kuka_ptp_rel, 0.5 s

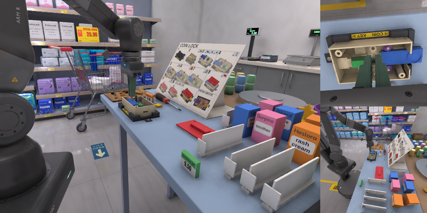R joints -48 20 99 0 61 28, 367 247 78, 0 0 -100, -36 93 0, 5. Torso joints 378. Base. Camera 370 -440 266, 14 93 -33, 99 -14 3

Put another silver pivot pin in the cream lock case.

PTP_REL {A1 0.10, A2 1.50, A3 1.47, A4 0.00, A5 -2.98, A6 -0.10}
GRIP(0.0)
